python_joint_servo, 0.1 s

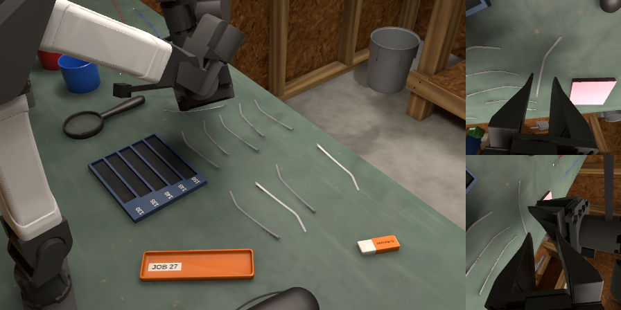R joints 21 4 124 6 50 47, 367 -41 915, 29 79 -53, -1 56 83, 34. L joints 38 35 74 62 94 22, 388 35 852, 17 -5 -98, 27 96 0, 28. Camera 168 -777 1402, 28 70 -66, 92 -40 -3
right.servo_j([0.362, 0.065, 2.169, 0.106, 0.875, 0.818])
right.gripper.move(0.034)
left.servo_j([0.670, 0.602, 1.297, 1.075, 1.641, 0.388])
left.gripper.move(0.028)

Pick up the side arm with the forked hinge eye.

right.servo_j([0.307, 0.048, 2.239, -0.047, 0.730, 0.815])
left.servo_j([0.674, 0.613, 1.290, 1.064, 1.645, 0.393])
